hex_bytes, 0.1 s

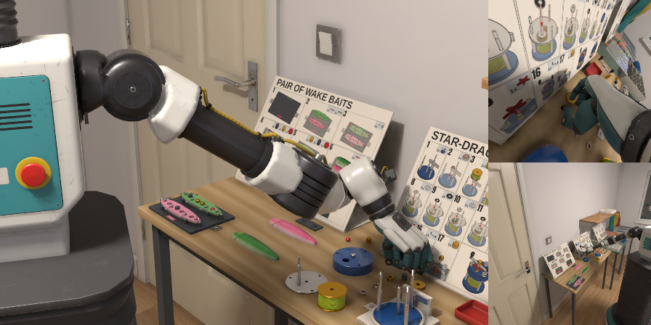R 319 818 1390, -1 100 1, 82 1 -57, 8, tips 17 31 106, 18 63 107, 7 43 74, -10 41 66, -21 39 60. Base. Camera 837, -1 38 93, 100 2 0

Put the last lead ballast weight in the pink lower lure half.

7FB7FB802800800800EBA800800800800800800800800800800800800800800800800800800
